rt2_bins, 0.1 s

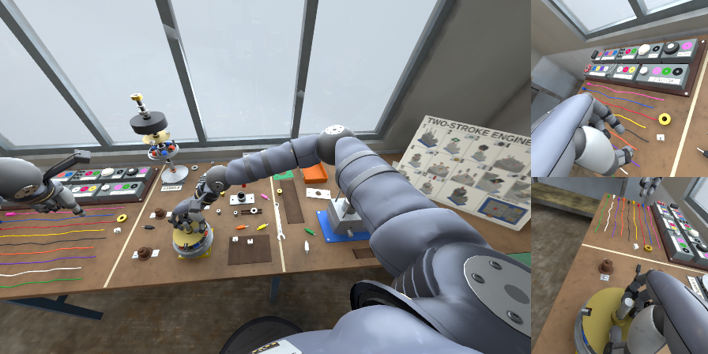R 475 77 868, -29 20 -94, 56 83 0, 20, tips 17 22 107, 17 71 108, 6 43 70, -10 40 61, -21 39 55. L 601 331 973, 0 0 -100, -84 -54 0, 10, tips 15 -29 124, 16 -64 125, 6 -43 74, -10 -40 66, -21 -39 59. Base. Head -24 45. Camera 125 -33 1389, 65 -29 -71, -41 -91 0

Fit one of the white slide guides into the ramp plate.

0 128 129 129 128 128 128 200 128 128 128 128 128 128 128 128 128 128 128 128 128 128 128 128 128 128 128 128 128 230 128 128 128 128 128 128 128 128 128 128 128 128 128 128 128 128 128 128 128 128
